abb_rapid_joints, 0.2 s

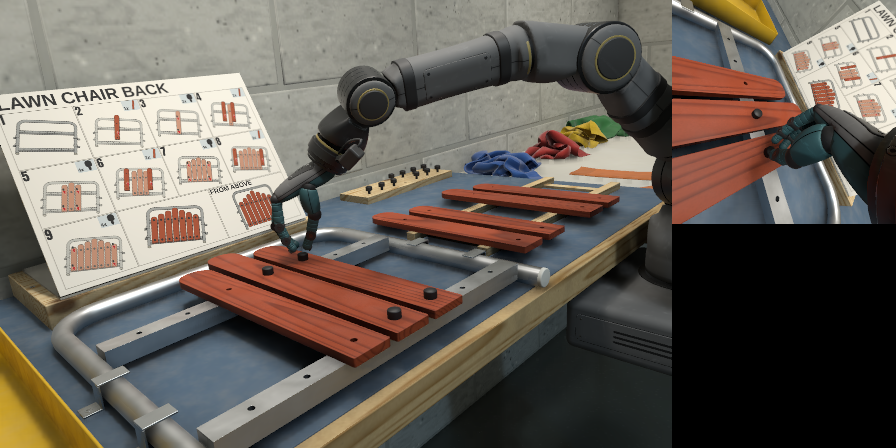R joints -61 38 -5 62 -14 47 29, 404 495 66, 0 0 -100, 82 58 0, 6, tips 12 30 105, 20 48 106, 5 49 106. Torso joints 426. Base. Camera -168 924 289, 73 -63 -27, -67 -73 -10
MoveAbsJ [-60.7,37.9,-5.1,61.7,-13.9,46.6,29.1], vmax, fine, tool0;
g_MoveTo 6.4;
Set_thumb [12.4,29.9,104.7];
Set_index [20.4,48.4,105.8];
Set_middle [5.0,49.4,105.5];
Set_torso [425.7];
Set_base [0.0,0.0,0.0];

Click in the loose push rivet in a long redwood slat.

MoveAbsJ [-60.9,37.9,-5.2,62.7,-14.0,45.8,29.4], vmax, fine, tool0;
g_MoveTo 0.0;
Set_thumb [12.4,34.9,104.7];
Set_index [20.4,41.5,105.8];
Set_middle [5.0,44.4,105.5];
Set_base [-0.1,-0.2,0.0];
